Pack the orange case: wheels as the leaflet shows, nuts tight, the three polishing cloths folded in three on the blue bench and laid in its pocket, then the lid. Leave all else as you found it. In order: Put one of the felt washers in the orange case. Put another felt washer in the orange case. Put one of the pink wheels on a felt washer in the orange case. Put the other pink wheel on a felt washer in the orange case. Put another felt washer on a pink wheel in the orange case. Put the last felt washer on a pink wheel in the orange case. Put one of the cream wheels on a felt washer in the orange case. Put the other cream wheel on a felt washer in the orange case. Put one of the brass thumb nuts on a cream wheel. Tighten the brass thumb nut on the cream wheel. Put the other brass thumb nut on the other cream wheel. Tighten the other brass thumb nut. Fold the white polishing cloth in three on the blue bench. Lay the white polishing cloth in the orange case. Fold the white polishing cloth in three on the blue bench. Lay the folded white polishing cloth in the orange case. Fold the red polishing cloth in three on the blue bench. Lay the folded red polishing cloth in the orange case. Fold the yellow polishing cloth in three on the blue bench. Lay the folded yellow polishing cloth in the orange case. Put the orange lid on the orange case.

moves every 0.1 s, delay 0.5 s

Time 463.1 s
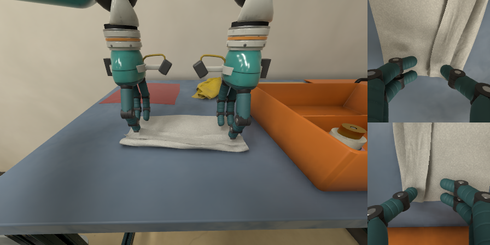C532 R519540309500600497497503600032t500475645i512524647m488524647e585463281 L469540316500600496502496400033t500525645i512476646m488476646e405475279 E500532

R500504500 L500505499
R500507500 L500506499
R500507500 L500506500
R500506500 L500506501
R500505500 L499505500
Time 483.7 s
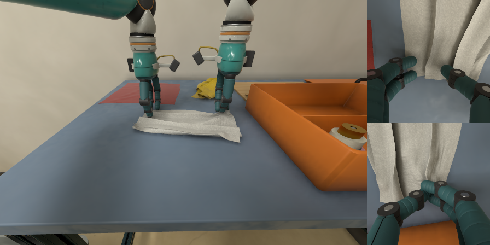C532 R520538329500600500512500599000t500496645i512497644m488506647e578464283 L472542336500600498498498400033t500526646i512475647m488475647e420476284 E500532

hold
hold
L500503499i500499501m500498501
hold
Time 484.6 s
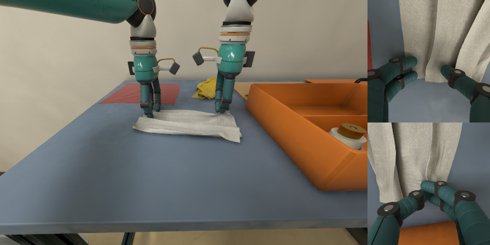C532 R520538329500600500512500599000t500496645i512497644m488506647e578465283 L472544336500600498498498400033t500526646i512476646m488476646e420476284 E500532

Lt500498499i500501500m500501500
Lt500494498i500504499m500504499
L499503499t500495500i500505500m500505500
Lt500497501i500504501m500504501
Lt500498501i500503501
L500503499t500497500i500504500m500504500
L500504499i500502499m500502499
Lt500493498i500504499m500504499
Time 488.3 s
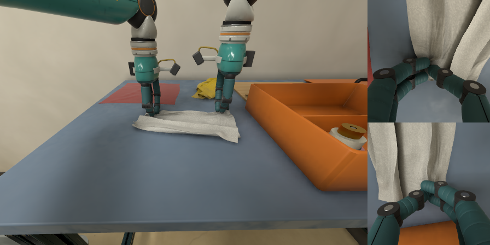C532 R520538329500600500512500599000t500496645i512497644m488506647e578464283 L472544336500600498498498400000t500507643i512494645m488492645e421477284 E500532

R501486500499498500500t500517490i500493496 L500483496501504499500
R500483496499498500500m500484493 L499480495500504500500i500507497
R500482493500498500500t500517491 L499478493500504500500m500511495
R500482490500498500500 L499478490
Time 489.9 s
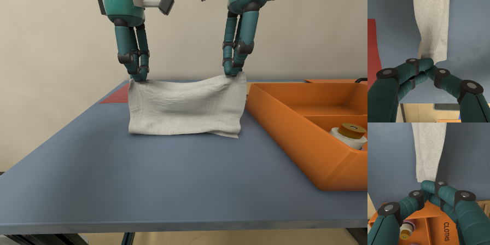C532 R519510318500600500502500600000t500496645i512498644m488506647e584449280 L470513320500600500497500400000t500504643i512498643m488492646e407461281 E500532

R499481487 L499479484499499500500
R499482488500499500500 L499480484499498500500
R499485489 L498482485
R499485490500499500500 L499483488e495485496
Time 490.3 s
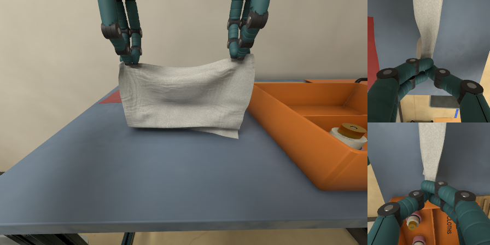C532 R519501312500600500501500600000t500496645i512498644m488506647e586445278 L469504314500600500499500400000t500504643i512498643m488492646e404456279 E500532

R499486491 L499486489e496481495
R500489492 L499488490500499500500e497485495
R499491494500499500500 L500489492
R499494496 L500493495
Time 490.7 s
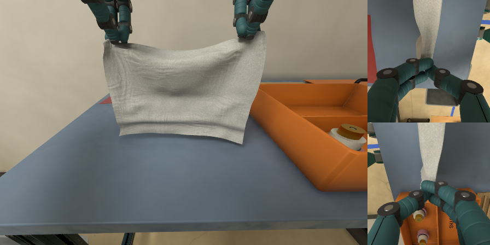C532 R519494307499600500499500600000t500496645i512498644m488506647e587440276 L469495307500600500501500400000t500504643i512498643m488492646e401452277 E500532

R500496497 L499496496
L499497498
hold
hold
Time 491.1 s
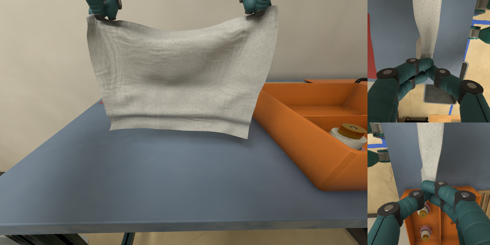C532 R518488303499600500498500600000t500496645i512498644m488506647e588437275 L468489302500600500502500400000t500504643i512498643m488492646e400445275 E500532

hold
hold
hold
hold
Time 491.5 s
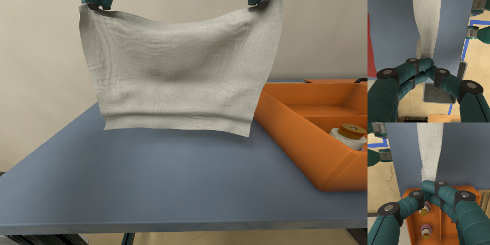C532 R518487302500600500498500600000t500496645i512498644m488506647e588437275 L468488301500600500502500400000t500504643i512498643m488492646e400444275 E500532

hold
R500500498 L500500498
R500500496 L500500496
R500500494 L500500495
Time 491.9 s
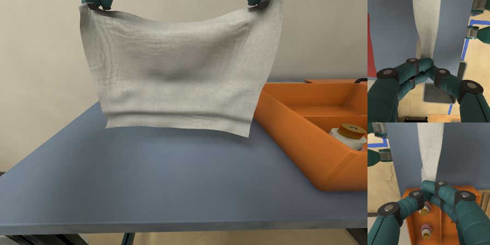C532 R518487302500600500498500600000t500496645i512498644m488506647e588437275 L468488301500600500502500400000t500504643i512498643m488492646e400444275 E500532

R500500493 L500500494
R500500492 L500500492
R500500491 L500500490
R500499489 L500499489
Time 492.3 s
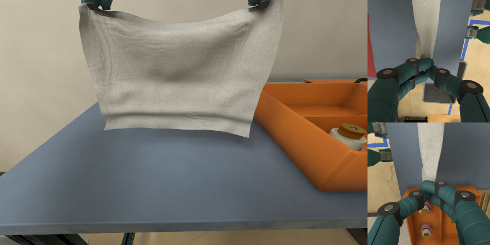C532 R518487302500600500498500600000t500496645i512498644m488506647e588437275 L468488301500600500502500400000t500504643i512498643m488492646e400444275 E500532

R501499487 L500499488
R501500486 L500499486
R500500485500500499500 L500500485500500501500
R500500484 L501500484
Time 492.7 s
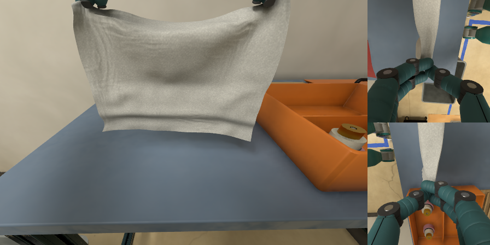C532 R518487299500600500498500600000t500496645i512498644m488506647e589436274 L468488298500600500502500400000t500504643i512498643m488492646e399444274 E500532

R501501483 L500501482
R501503481 L500503481
R500505481 L500505482
R500507487e504497497 L500507488
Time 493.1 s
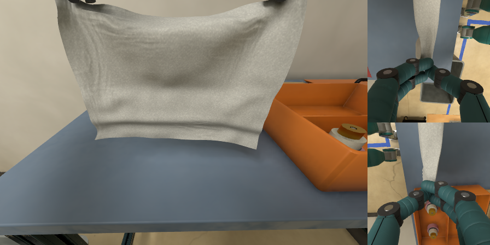C532 R519487293500600500498500600000t500496645i512498644m488506647e590436273 L468488292500600500502500400000t500504643i512498643m488492646e397444273 E500532

R501510495e502500499 L500510494
R500512504 L500512503
R500514511 L500513511
R500514515 L500514515
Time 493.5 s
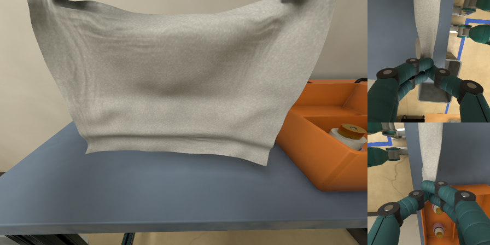C532 R519488284500600500498500600000t500496645i512498644m488506647e592435271 L468489283499600500502500400000t500504643i512498643m488492646e396443272 E500532

R500514517 L500514517e501506502
R500514517 L500514517
R500514517 L499514517
R500514518 L499514517
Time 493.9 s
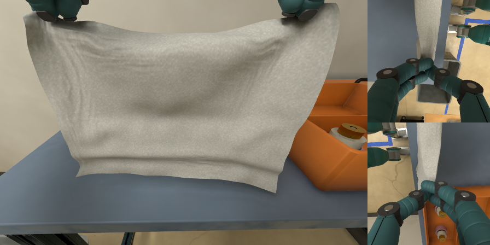C532 R519493285500600500498500600000t500496645i512498644m488506647e593436272 L468494284499600499502499400000t500504643i512498643m488492646e395446273 E500532

R499514518 L500514518
R499514517 L500514517
R500514517 L499514516
R500515517 L499515516
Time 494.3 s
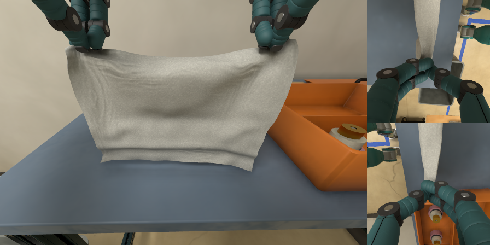C532 R519499291500600499498501600000t500496645i512498644m488506647e592440274 L468499290499600499502499400000t500504643i512498643m488492646e396448274 E500532

R500516516 L500516516
R500516516 L500516516501499500500
R500516515 L500515516
R499516515 L500516515500500500500
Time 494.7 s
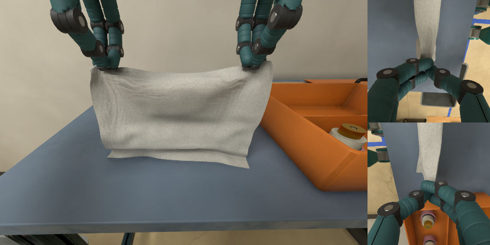C532 R519505299500600499498501600000t500496645i512498644m488506647e590444276 L468505297499600499502499400000t500504643i512498643m488492646e397452275 E500532

R500516516 L499516515
R500516516 L499516515
R500515516 L500515516
R500516515 L500516516
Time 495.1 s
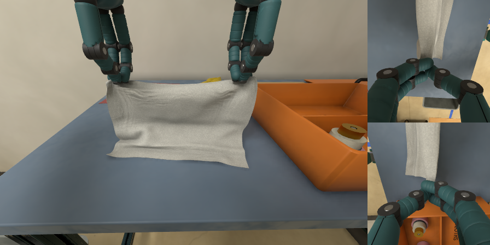C532 R519513307500600500498500600000t500496645i512498644m488506647e587450278 L468513306499600500503500400000t500504643i512498643m488492646e399457277 E500532

R500516515 L500516515
R500516516e492506504 L500516515
R500516515 L500515515
R499516515 L500516515
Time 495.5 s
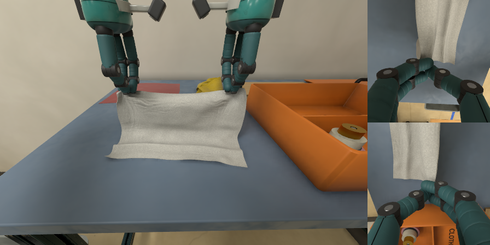C532 R518519313500600500498500600000t500496645i512498644m488506647e586453280 L468519311499600500502500400000t500504643i512498643m488492646e401460278 E500532

R500516514 L499515515
R500514514 L500514514
R500513513 L500513513
R500513512 L500512512
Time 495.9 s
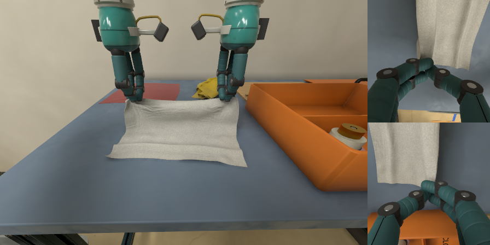C532 R518526320500600500498500600000t500496645i512498644m488506647e582457282 L468526318500600500502500400000t500504643i512498643m488492646e404464279 E500532

R500511511 L500511511
R500509510 L500509510
R500509510 L500509509
R500508509 L500508509
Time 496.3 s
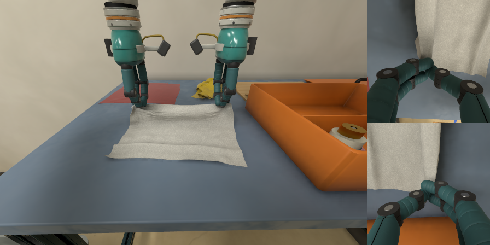C532 R518534327500600500498500600000t500496645i512498644m488506647e578462283 L467533326500600500502500400000t500504643i512498643m488492646e408469281 E500532

R500507507 L500507508
R500505506 L500505506
R499504506 L499504505
R499503505 L500503504
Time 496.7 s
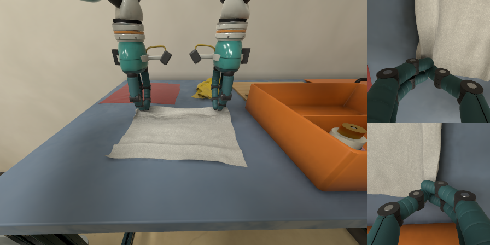C532 R518538331500600500498500600000t500496645i512498644m488506647e575464284 L467537330500600500502500400000t500504643i512498643m488492646e410471282 E500532

R500503503 L500503504
hold
hold
R500500500
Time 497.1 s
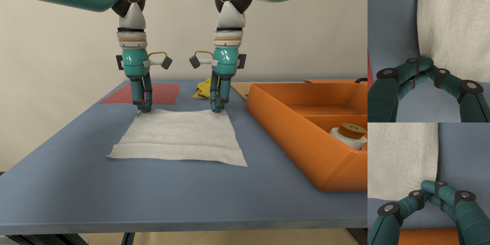C532 R518541334500600500498500600000t500496645i512498644m488506647e573467285 L467540333500600500502500400000t500504643i512498643m488492646e413472282 E500532

hold
hold
hold
R500499500
hold
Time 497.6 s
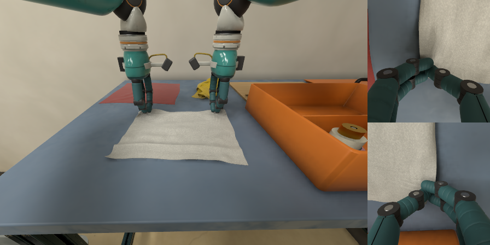C532 R518542335500600500498500600000t500496645i512498644m488506647e571468285 L467541334500600500502500400000t500504643i512498643m488492646e414473282 E500532

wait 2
Rt500513493i500497498m500488494 Lt500493496i500502499m500509496
Rt500496498i500512501m500503498 Lt500508501i500489502m500496500
Rt500478500i500523502m500520499 Lt500524503i500474503m500481501
Rt500472501i500528503m500525500 Lt500527503m500475501
Rt500472501i500528502m500525500 Lt500524502i500477502
Rt500485500m500514500
Rm500506500 Li500493500
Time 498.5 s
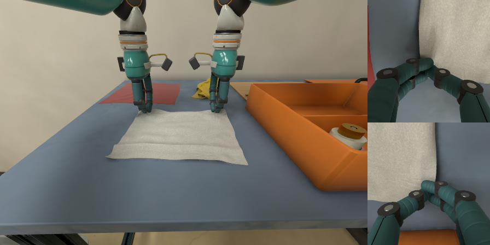C532 R518541335500600500498500600000t500496645i512498644m488506647e572468285 L467541334500600500502501400000t500504643i512498643m488492646e414473283 E500532

Rt500499500i500504500m500501500 Lt500502500
hold
hold
hold
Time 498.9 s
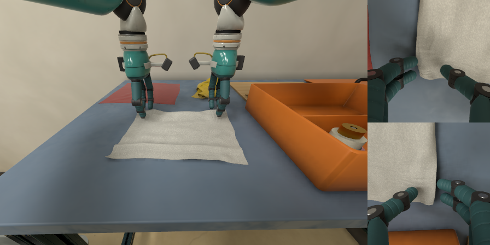C532 R518541335500600500498500600043t500469646i512527647m488530646e572468285 L467541334500600501502501400043t500531646i512472647m488470647e414473283 E500532

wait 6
R500498500 L500499500
R500497500 L500497500
R500496501 L500495500
R500495500 L500495500
R500494500 L500494500499500500500
R500493500 L500494500
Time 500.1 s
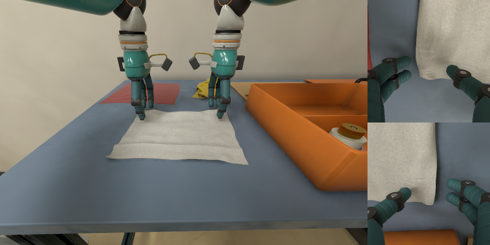C532 R518541335500600500498500600050t500466645i512533646m488533646e572468285 L467541334500600500502501400050t500534646i512467647m488467647e414473283 E500532

R500493500 L501494500
R500495500 L500495500
hold
hold
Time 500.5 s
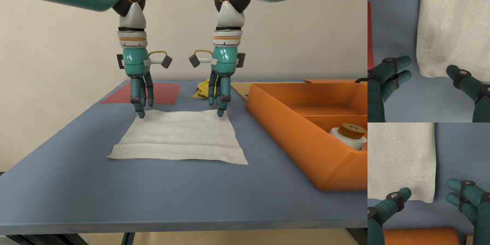C532 R518539335500600500498500600050t500466645i512533646m488533646e572466285 L467539334500600500502500400050t500534646i512467647m488467647e414472283 E500532

hold
R500500495500501500500 L500500496
R500500489 L500500491501501500500
R500500483500501500500e511495497 L500500484
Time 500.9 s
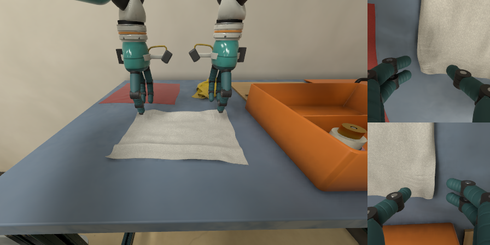C532 R518537335500600500498500600050t500466645i512533646m488533646e572465285 L467537334500600500502500400050t500534646i512467647m488467647e414471283 E500532

R499501477500502500500e513494496 L500500479500502500500
R498500474500502500500 L500500477500502500500
R498501473500502500500 L500501477500502500500
R499501473500502500500 L500501477500502500500
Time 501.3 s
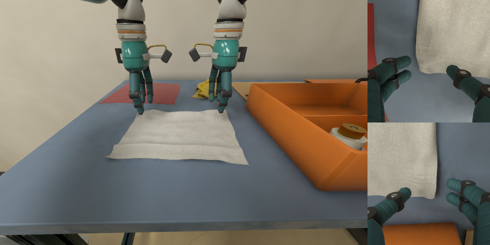C532 R518537333500600500499500600050t500466645i512533646m488533646e574465284 L467537332500600500502500400050t500534646i512467647m488467647e412471282 E500532

R499503474500502500500 L499503478500502500500
R499508477500502500500 L499507481500502500500
R499512481500502500500 L500512484
R499512487 L500511489500501499500
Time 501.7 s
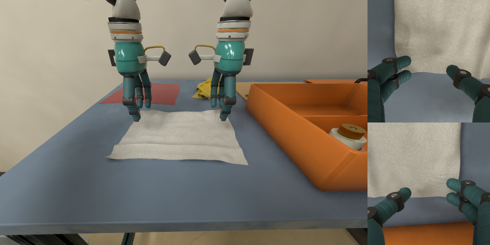C532 R517537322500600501501499600050t500466645i512533646m488533646e579463283 L467537323500600501499501400050t500534646i512467647m488467647e406470280 E500532

R499509493500501500500 L500508493
R500505497 L500504497500501500500
L500501499
hold
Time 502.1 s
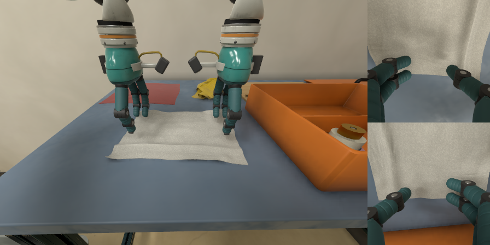C532 R517540312500600501504499600050t500466645i512533646m488533646e584464281 L467540314500600501496501400050t500534646i512467647m488467647e402472278 E500532

R500500500
R500501500 L500501500
R500503500 L500503500
R500506500 L500506500
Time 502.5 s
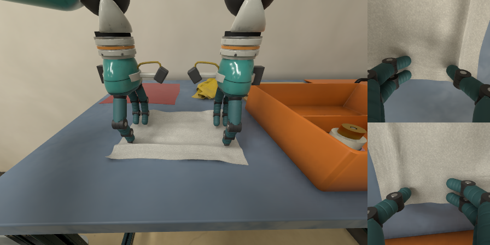C532 R517543310500600501505499600050t500466645i512533646m488533646e584465281 L467542312500600501495501400050t500534646i512467647m488467647e401473277 E500532

R500507500 L500507500
R500506500 L500506500
R500506500 L500505500
R500505500
R500504501
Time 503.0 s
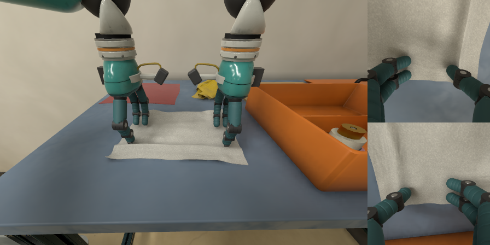C532 R517544310500600501505499600050t500466645i512533646m488533646e584466281 L467543312500600501495501400050t500534646i512467647m488467647e401473277 E500532

R500503501t500499501 L500504501
hold
L500503500
hold
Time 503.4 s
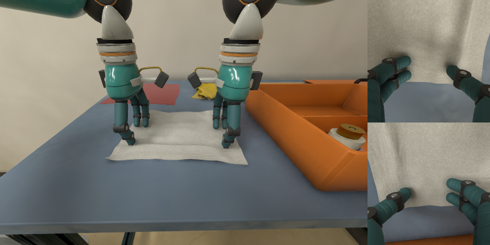C532 R517545310500600501505499600050t500466645i512533646m488533646e584467281 L467544312500600501495501400050t500534645i512467647m488467646e401474278 E500532

R500503500
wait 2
Rt500504500i500496500m500496500 Lt500496500i500504500m500504500
R500503500500500500500t500512500i500488500m500488500 L500502500500500500500t500488500i500512500m500512500
R500502501 L500502501499500500500
Rt500502500i500498500m500499500 L500503501t500499500i500501500m500501500
Rt500505499i500496499m500496499 Lt500496499i500504499m500503499
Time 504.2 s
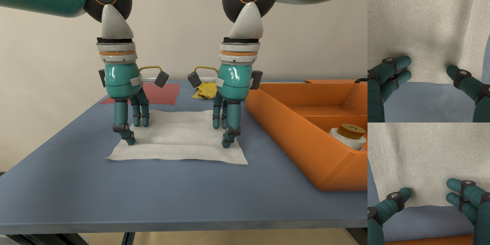C532 R517545310500600500505500600050t500466645i512533646m488533646e584467281 L467544312500600501495501400050t500534645i512467646m488467646e401474278 E500532

R501503500t500508498i500494499m500494499 Lt500492498i500506499m500506499
hold
Rt500505499
R500503500t500504499i500496499m500496499 L499503500t500496499i500504499m500504499
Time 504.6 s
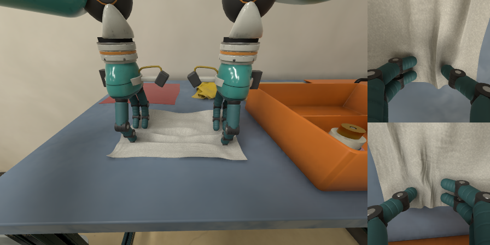C532 R517545310500600500505500600031t500476645i512524646m488523646e584467281 L467544312500600500495500400031t500525645i512477646m488476646e402474278 E500532

R500503499m500497500 Lt500497500i500504500m500503500
Rt500501500i500498500m500499500 L499503499i500503500
R501503499t500499501i500500501 Lt500500501i500501501
Rt500497502i500501501m500501501 L499504500m500500501
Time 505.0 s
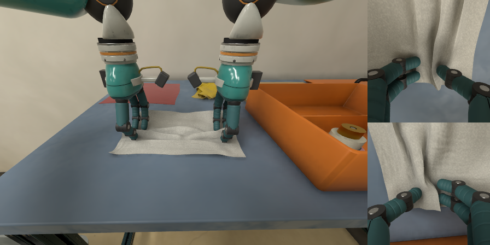C532 R517545310500600501505499600019t500483643i512519645m488518645e584467281 L467544312500600500495500400019t500518644i512482645m488482645e402474278 E500532

R500504500m500502501
Lt500502501i500499501m500499501
R501504500499500500500
Ri500502501m500502501 Li500498501
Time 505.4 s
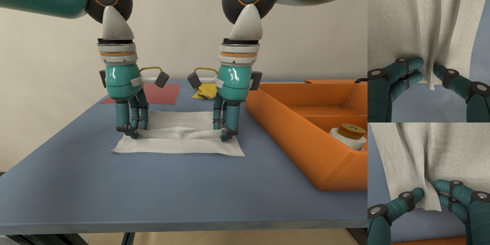C532 R517545310500600501505499600014t500485643i512516645m488516645e584467281 L467544312500600500495501400013t500515644i512485645m488485645e402474278 E500532

hold
Rt500498501i500501501m500501501 Lt500501501i500499501
Rt500501500i500498500m500499500 L499504499t500498500i500501500m500502500
R500503500t500503500i500497500m500497500 L499503499t500496499i500503500m500503500
hold
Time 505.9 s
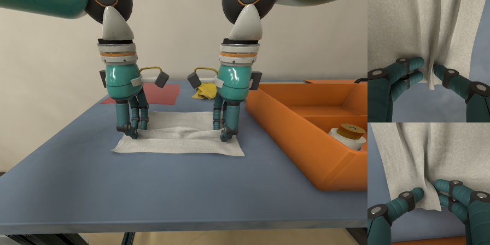C532 R517545310500600500505500600015t500485644i512516645m488516645e584467281 L467544312500600500495500400013t500516644i512485645m488485645e402474278 E500532

R501502499t500503500i500497500m500497500 Lt500496499i500503500m500503500
R501502499t500503500i500497500m500497500 L500502500i500502500m500502500
Lt500498500i500502500m500502500
Rt500502500i500498500m500497500 Lt500498500i500502500m500502500
R500503500t500502500i500498500 L499503500
Rt500502500i500498500m500498500 Lt500498500i500502500m500502500
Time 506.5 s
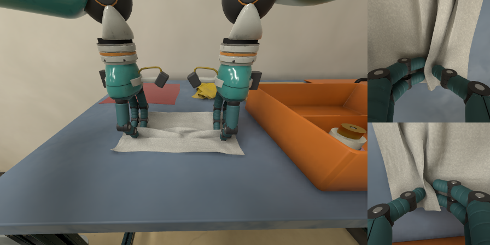C532 R517545310500600500505500600009t500488643i512513645m488513645e584467281 L467544312500600500495500400007t500512643i512488645m488488645e402474278 E500532

Rt500502500i500498500m500498500
Ri500498500m500498500
Rt500502500i500497500m500498500 Lt500498499i500502500m500501500
Rm500498500 Lm500502500
Rt500502500m500498500
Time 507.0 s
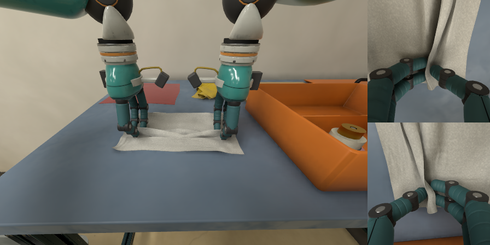C532 R517545310500600500505500600003t500490643i512511645m488510645e584467281 L467544312500600500495500400002t500510643i512491644m488491644e402474278 E500532

Ri500498500m500497500 Lt500498500
Rt500503499 L500503499
Ri500497499
R501504499m500497499 Lt500498499i500502500
R501503499t500505498i500496499m500495499 Lt500496498i500504499m500503499
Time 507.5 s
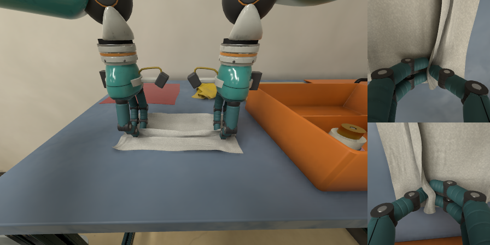C532 R517545310500600500505500600000t500492643i512508645m488508645e584467281 L467544312500600500495500400000t500508643i512492644m488492644e402474278 E500532

R501500499t500508497i500494498m500493498 L499500500t500493497i500506498m500506498
R500497499 L499496500
R500491500t500508496i500493497 L499491500500499500500t500493497
R500486500m500493497 L500486500
R500483500 L500483499
R500480501499499500500t500508497 L500481499499499500500
R500477501 L500478500
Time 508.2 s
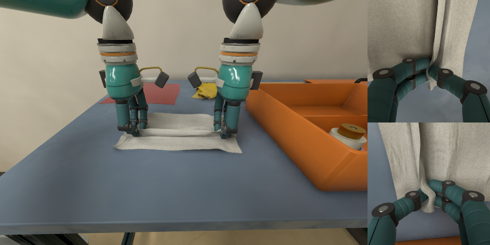C532 R517545310500600500505500600000t500494643i512507645m488507645e584467281 L467544312500600500495500400000t500507643i512494644m488494644e402474278 E500532

R500475501500499500500 L500475500
R500474500500499500500 L500474499500499500500
R500473501i500492497 L500474499
R500474502500499500500 L500474500i500505498
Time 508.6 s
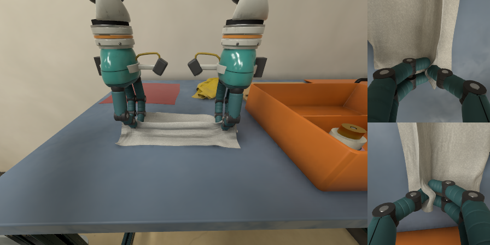C532 R517538310500600500505500600000t500494643i512507645m488506645e584464281 L467538312500600500496500400000t500507643i512494644m488494644e401471278 E500532

R500475504 L500474503500499500500
R500475507499499500500t500508496e497485500 L500475505
R500475509499498500500e496485500 L501476507499498500500
R501475510 L500476508
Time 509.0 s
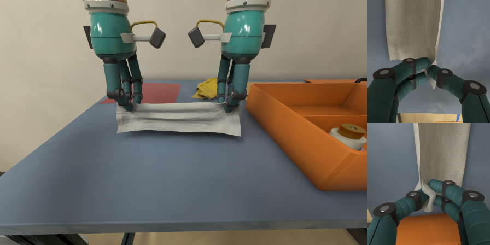C532 R517525310500600500503500600000t500494643i512507645m488507645e585457280 L467525312500600500498500400000t500507643i512494644m488494644e400464278 E500532

R501476511500499500500 L501475508500499500500
R500478511500498500500 L501477509500499501500
R500479513 L501479511500499500500
R500484517 L500483516500499500500
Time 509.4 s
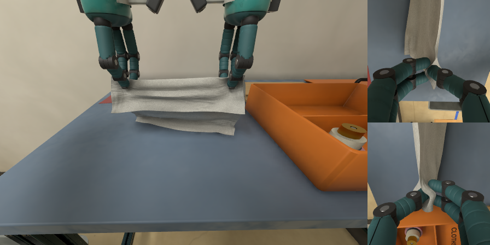C532 R517515313500600499502501600000t500494643i512507645m488507645e585453280 L467515313500600500499500400000t500507643i512494644m488494644e401460278 E500532

R501488521 L500489519
R501493521500499500500 L501493520
R501495519 L501495519
R500496516 L500496516500499500500
